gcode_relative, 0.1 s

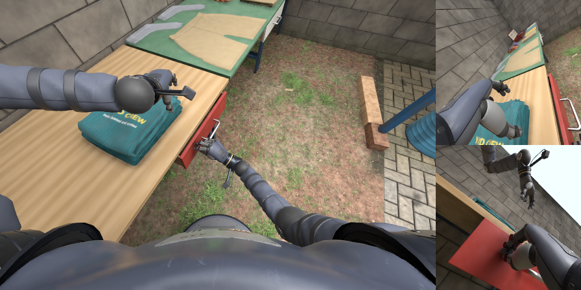R 479 91 731, 44 85 -31, 14 27 95, 0, tips 14 40 124, 24 47 123, 6 49 124, -9 41 60, -21 40 54. L 525 149 991, 31 1 -95, -95 -1 -31, 80, tips 15 1 124, 24 -94 125, 6 -94 125, -10 -40 66, -21 -39 59. Base. Head 0 60. Camera 115 -1 1380, 50 0 -87, 0 -100 0

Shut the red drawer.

T1 G91 G1 X2.3 Y2.7 Z0.0
T2 G91 G1 X0.0 Y0.0 Z0.0 A0.0 B0.0 C0.0 S79.5
